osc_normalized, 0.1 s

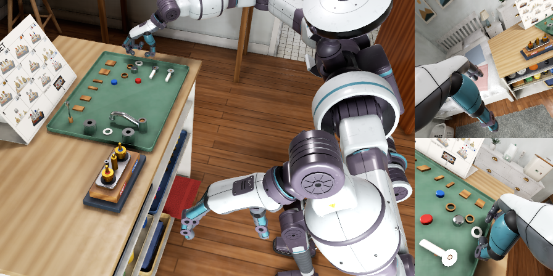R 829 -435 878, 1 10 -99, 100 -7 0, 24, tips 24 27 134, 25 90 135, 9 54 93. L 451 679 1229, 1 0 -100, -100 0 -1, 119, tips 21 14 152, 30 -130 154, 6 -130 154. Camera 505 1171 1927, 0 -73 -68, -100 -6 6

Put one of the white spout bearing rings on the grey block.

[0.003, 0.004, -0.013, 0.000, 0.000, 0.000, 0.59, 0.000, 0.000, 0.000, 0.000, 0.000, 0.000, 0.000, 0.000, 0.000, 0.001, 0.000, 0.000, 0.000, 0.000, 0.000, -1.00, 0.000, 0.000, 0.000, 0.000, 0.000, 0.000, 0.000, 0.000, 0.000]
